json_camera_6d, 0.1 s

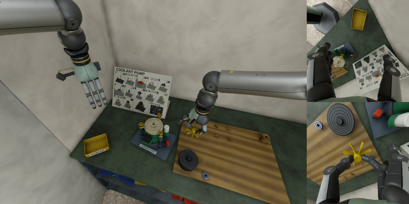R 214 143 712, -1 70 71, -70 -51 50, 16, tips 0 -18 144, 23 77 145, 0 16 146, -23 77 145. L -255 -40 591, 0 71 71, -51 -61 61, 126, tips 0 76 145, 23 -74 147, 0 -74 147, -23 -74 147. Base. Head -1 45. Camera 1617, 0 -70 -71
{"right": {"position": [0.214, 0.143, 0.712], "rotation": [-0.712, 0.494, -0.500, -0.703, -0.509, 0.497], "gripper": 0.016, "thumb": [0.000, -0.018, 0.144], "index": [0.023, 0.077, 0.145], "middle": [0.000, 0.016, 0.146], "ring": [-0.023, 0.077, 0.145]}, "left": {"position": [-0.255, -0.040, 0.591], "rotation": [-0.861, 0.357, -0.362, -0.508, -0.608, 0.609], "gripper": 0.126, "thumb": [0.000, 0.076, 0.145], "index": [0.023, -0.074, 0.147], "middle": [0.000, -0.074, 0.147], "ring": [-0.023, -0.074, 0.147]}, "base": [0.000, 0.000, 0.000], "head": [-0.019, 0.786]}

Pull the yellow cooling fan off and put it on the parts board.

{"right": {"position": [0.261, 0.167, 0.726], "rotation": [-0.830, 0.395, -0.393, -0.557, -0.589, 0.585], "gripper": 0.000, "thumb": [0.000, -0.002, 0.138], "index": [0.023, 0.077, 0.146], "middle": [0.000, -0.011, 0.133], "ring": [-0.023, 0.077, 0.146]}, "left": {"position": [-0.255, -0.040, 0.591], "rotation": [-0.861, 0.357, -0.362, -0.508, -0.608, 0.610], "gripper": 0.126, "thumb": [0.000, 0.076, 0.145], "index": [0.023, -0.074, 0.147], "middle": [0.000, -0.074, 0.147], "ring": [-0.023, -0.074, 0.147]}, "base": [0.000, 0.000, 0.000], "head": [-0.018, 0.787]}
